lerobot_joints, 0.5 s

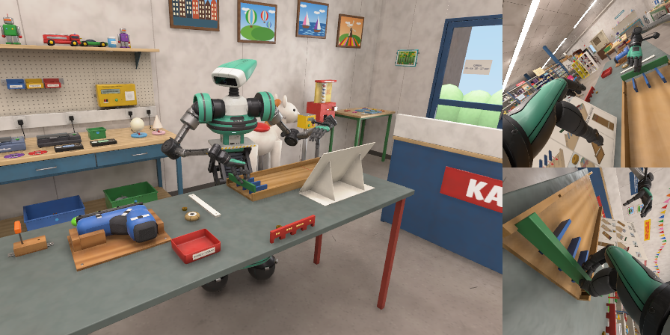R joints 19 42 -30 113 77 -60 -79, 432 -82 77, 45 21 -87, -23 97 12, 7, tips 14 35 124, 23 57 126, 6 58 125, -10 43 56, -22 42 51. L joints -2 39 38 106 106 -87 -55, 397 364 241, 32 -47 -82, -47 67 -57, 96, tips 15 12 123, 21 -106 124, 4 -106 125, -13 -107 122, -28 -104 102. Torso joints 339. Base. Camera 1901 -610 697, -88 34 -33, 36 93 2
{"right_j1.pos": 19.2, "right_j2.pos": 42.4, "right_j3.pos": -30.3, "right_j4.pos": 113.0, "right_j5.pos": 77.5, "right_j6.pos": -59.9, "right_j7.pos": -78.7, "right_grip.pos": 8, "right_thumb_x.pos": 13.8, "right_thumb_y.pos": 35.3, "right_thumb_z.pos": 124.4, "right_index_x.pos": 23.4, "right_index_y.pos": 57.1, "right_index_z.pos": 125.6, "right_middle_x.pos": 5.9, "right_middle_y.pos": 58.1, "right_middle_z.pos": 125.0, "right_ring_x.pos": -10.5, "right_ring_y.pos": 43.4, "right_ring_z.pos": 55.7, "right_little_x.pos": -22.0, "right_little_y.pos": 41.9, "right_little_z.pos": 51.0, "left_j1.pos": -1.6, "left_j2.pos": 39.3, "left_j3.pos": 37.8, "left_j4.pos": 106.1, "left_j5.pos": 106.3, "left_j6.pos": -87.4, "left_j7.pos": -54.7, "left_grip.pos": 100, "left_thumb_x.pos": 15.1, "left_thumb_y.pos": 12.0, "left_thumb_z.pos": 123.1, "left_index_x.pos": 21.1, "left_index_y.pos": -105.7, "left_index_z.pos": 124.2, "left_middle_x.pos": 4.0, "left_middle_y.pos": -106.2, "left_middle_z.pos": 125.3, "left_ring_x.pos": -12.5, "left_ring_y.pos": -106.9, "left_ring_z.pos": 121.5, "left_little_x.pos": -28.1, "left_little_y.pos": -104.4, "left_little_z.pos": 102.2, "t1.pos": 339.1, "forward.pos": 0.0, "left.pos": 0.0, "turn_left.pos": 0.0}

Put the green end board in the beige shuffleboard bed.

{"right_j1.pos": 21.1, "right_j2.pos": 42.1, "right_j3.pos": -32.0, "right_j4.pos": 112.7, "right_j5.pos": 75.0, "right_j6.pos": -61.9, "right_j7.pos": -76.5, "right_grip.pos": 0, "right_thumb_x.pos": 15.7, "right_thumb_y.pos": 48.3, "right_thumb_z.pos": 120.4, "right_index_x.pos": 22.0, "right_index_y.pos": 49.0, "right_index_z.pos": 122.7, "right_middle_x.pos": 5.6, "right_middle_y.pos": 52.6, "right_middle_z.pos": 122.5, "right_ring_x.pos": -10.7, "right_ring_y.pos": 43.7, "right_ring_z.pos": 55.4, "right_little_x.pos": -21.4, "right_little_y.pos": 41.4, "right_little_z.pos": 51.4, "left_j1.pos": -1.6, "left_j2.pos": 39.3, "left_j3.pos": 37.8, "left_j4.pos": 106.2, "left_j5.pos": 106.3, "left_j6.pos": -87.4, "left_j7.pos": -54.6, "left_grip.pos": 100, "left_thumb_x.pos": 15.1, "left_thumb_y.pos": 12.0, "left_thumb_z.pos": 123.1, "left_index_x.pos": 21.1, "left_index_y.pos": -105.6, "left_index_z.pos": 124.2, "left_middle_x.pos": 4.0, "left_middle_y.pos": -106.2, "left_middle_z.pos": 125.3, "left_ring_x.pos": -12.6, "left_ring_y.pos": -106.9, "left_ring_z.pos": 121.5, "left_little_x.pos": -28.1, "left_little_y.pos": -104.4, "left_little_z.pos": 102.2, "t1.pos": 339.1, "forward.pos": 0.0, "left.pos": 0.0, "turn_left.pos": 0.0}
